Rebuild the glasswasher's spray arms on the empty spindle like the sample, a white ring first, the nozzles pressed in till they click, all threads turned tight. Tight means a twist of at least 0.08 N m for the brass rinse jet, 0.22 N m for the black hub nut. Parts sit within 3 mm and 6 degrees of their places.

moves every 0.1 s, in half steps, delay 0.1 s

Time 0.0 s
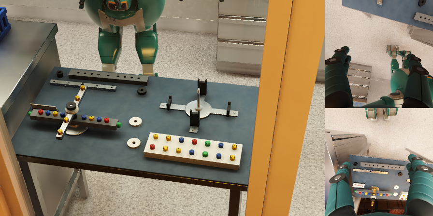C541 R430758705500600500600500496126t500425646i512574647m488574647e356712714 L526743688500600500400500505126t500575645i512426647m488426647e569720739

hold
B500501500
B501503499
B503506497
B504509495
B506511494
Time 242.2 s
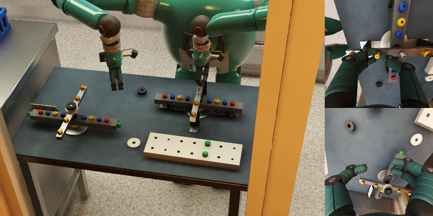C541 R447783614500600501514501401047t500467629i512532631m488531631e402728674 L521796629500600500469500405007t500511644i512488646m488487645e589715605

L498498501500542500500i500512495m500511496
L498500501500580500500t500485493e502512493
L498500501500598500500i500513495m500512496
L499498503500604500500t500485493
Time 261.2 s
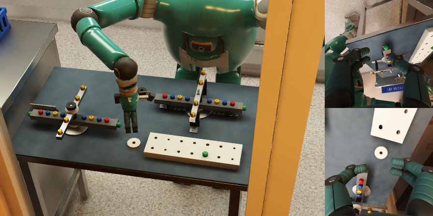C541 R461803576500600501505501400047t500467629i512532631m488531631e423739640 L583789605453588513451486414042t500530646i512471647m488472647e661729653

R499536498 L526506495
R500518500499502498500e499502503
R500508500
hold
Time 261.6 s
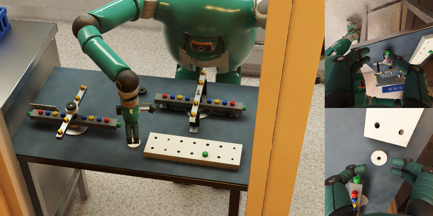C541 R461810576501600501504501400047t500467629i512532631m488531631e423741640 L588790604453588513450487414042t500530646i512471647m488472647e661728655

hold
hold
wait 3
R501522502499500503500
R499544503
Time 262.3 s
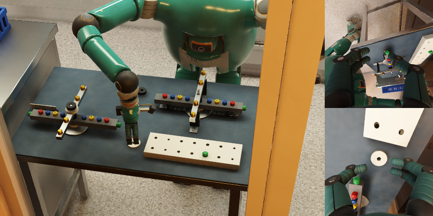C541 R461810575501600501504501400047t500467629i512532631m488531631e423741639 L588790604454588513450487414042t500530646i512471647m488472647e661728655

R499552503
R499544498t500503500i500496500m500496500
R500530500t500504500m500495500
R500514500i500495500m500495500
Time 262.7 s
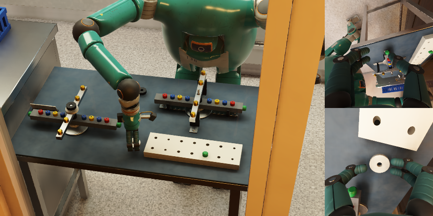C541 R461821576500600500504500400044t500468629i512530631m488530631e423746639 L588790604454588513450487414042t500530646i512471647m488472647e661728655

Rt500506500i500495500m500495500
Rt500501500i500495500m500499500
Ri500499499m500499499
Rt500503499i500498499m500497499
Rt500506498i500497498m500496498
R500490500i500496499m500495499
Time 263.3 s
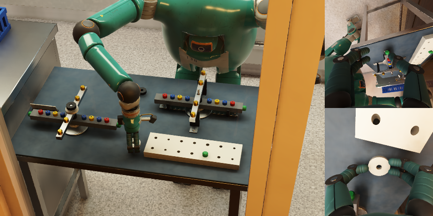C541 R461821576500600500504500400039t500471630i512527630m488527631e423746639 L588790604454588513450487414042t500530646i512471647m488472647e661728655

R500474500500496500500
R504448501500484500500i500495499
R511428507500472500500e501462508 Le500500500
R526414519500460500500t500506498i500496499e501450510 L502500499
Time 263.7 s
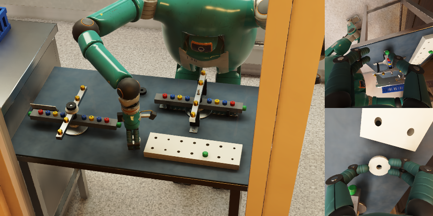C541 R461814576500600500512500401038t500471630i512526630m488526631e423742640 L588790604454588513450487414042t500530646i512471647m488472647e661728655

R542412530500454500500
R561426540500452500500
R575442550500452500500
R585462555502452499500
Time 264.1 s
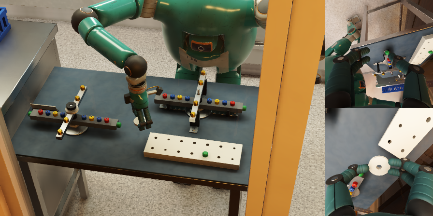C541 R471797583500600500544500410038t500471630i512526631m488526631e424733641 L588790604454588513450487414042t500530646i512471647m488472647e661728655

R591476559503452501500
R592488561500452500500e530484483
R592494561500452500500e530486483
R592500561502452499500e540492475
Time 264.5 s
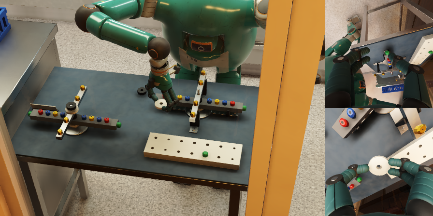C541 R490792596499600499573500432038t500471630i512526631m488526631e430730638 L588790604454588513450487414042t500530646i512471647m488472647e661728655

R592502561502452499500e546492473
R592502561502454499500
R589502560502454499500
R572502547500462500500
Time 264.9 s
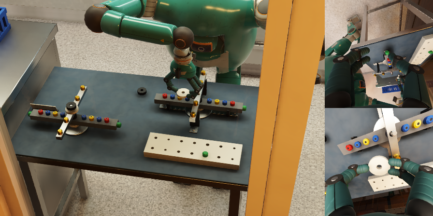C541 R510792610499600500592501461038t500471630i512526631m488526631e441729632 L588790604454588513450487414042t500530646i512471647m488472647e661728655

R550504533500474500500
R528506518501486497500
R512506509501494497500
R503506501
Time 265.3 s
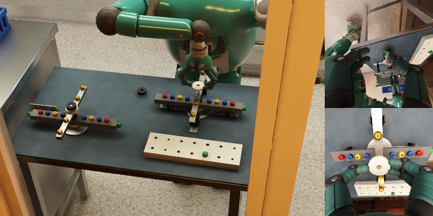C541 R519793616500600500598500478038t500471630i512526631m488526631e446729630 L588790604454588513450487414042t500530646i512471647m488472647e661728655

hold
hold
R500500500
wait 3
R497508499501500502500
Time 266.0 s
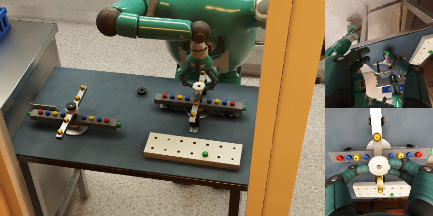C541 R520794616500600500598500478038t500471630i512526631m488526631e446730629 L588790604454588513450487414042t500530646i512471647m488472647e661728655

R497514499
R499520498499500503500
R500524500t500504498i500497499m500497499
R500526500t500501500i500499500m500499500
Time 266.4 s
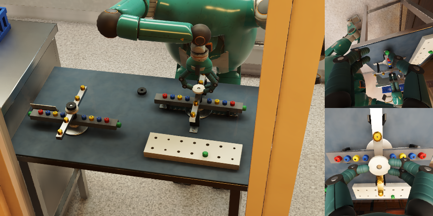C541 R519798616498600500598502478038t500471630i512526631m488526631e446732629 L588790604454588513450487414042t500530646i512471647m488472647e661728655

R498524501t500499500i500501500m500501500
R500514500t500498500i500502500m500502500
R500504500t500497500i500503500m500503500
Rt500497500i500503500m500503500
